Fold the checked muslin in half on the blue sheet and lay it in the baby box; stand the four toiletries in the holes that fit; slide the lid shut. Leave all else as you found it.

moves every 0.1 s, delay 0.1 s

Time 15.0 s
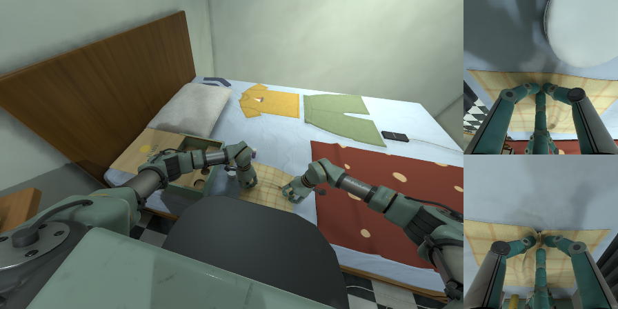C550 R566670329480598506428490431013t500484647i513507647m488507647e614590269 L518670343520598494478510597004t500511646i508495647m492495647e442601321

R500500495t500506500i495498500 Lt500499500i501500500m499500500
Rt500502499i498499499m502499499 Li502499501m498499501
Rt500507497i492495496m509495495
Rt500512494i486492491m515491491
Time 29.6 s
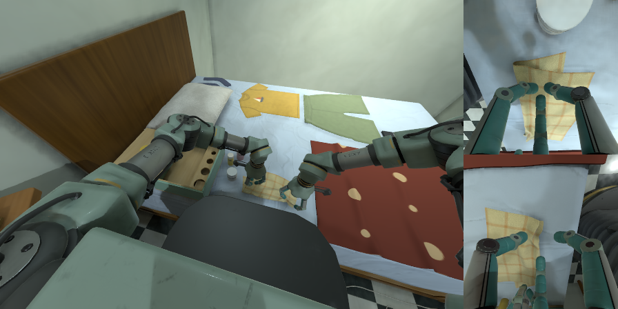C550 R563656318500600500427500432050t500467647i529516646m471516647e603544293 L524664345500600500477500597012t500514645i511493645m487493645e463575332

L503514504
L501513502
L500510500
L500507499
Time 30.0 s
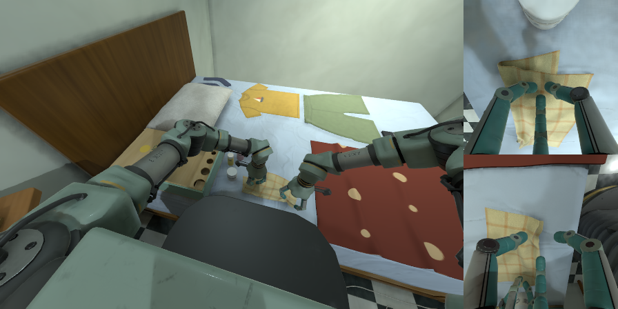C550 R563656318500600500427500432050t500467647i529516646m471516647e603544293 L526668347500600500477500597016t500516647i513492646m486492647e465578331

L499503499
hold
hold
hold
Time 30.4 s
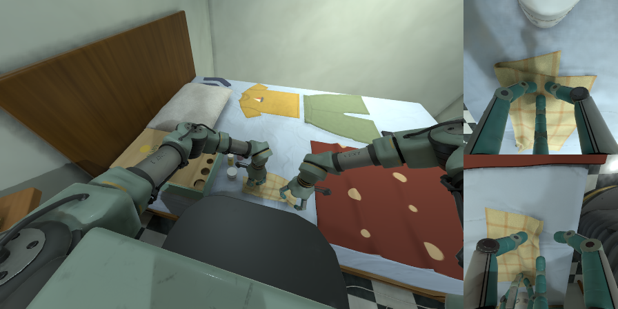C550 R563656318500600500427500432050t500467647i529516646m471516647e603544293 L526670347500600501477499597016t500516646i513492647m486492647e465579330

Lt500500499
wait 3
L498500497500499500500i501500500m501500500
L496500495500497500500
L494500491500495500500t500500501
L492500489500493500500
L491500487500493500500
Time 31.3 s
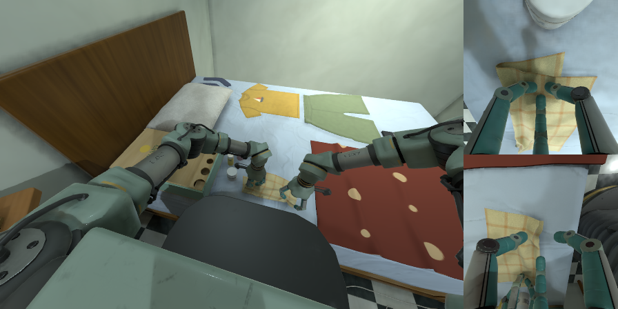C550 R563656318500600500427500432050t500467647i529516646m471516647e603544293 L525670346500600501474499597016t500516646i513492646m486492647e464579330

L490500487500492500500
L491500488500493500500
L492500489500494500500
hold
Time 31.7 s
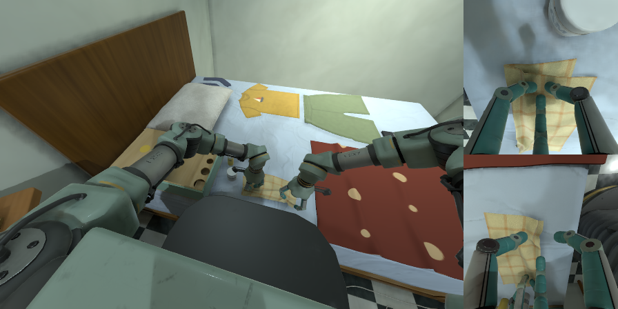C550 R563656318500600500427500432050t500467647i529516646m471516647e603544293 L523670342500600501467499594016t500516647i514492646m486492647e461579331

hold
hold
Li501499501
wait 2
L497500495499498500500
L495500492499496500500i502499501
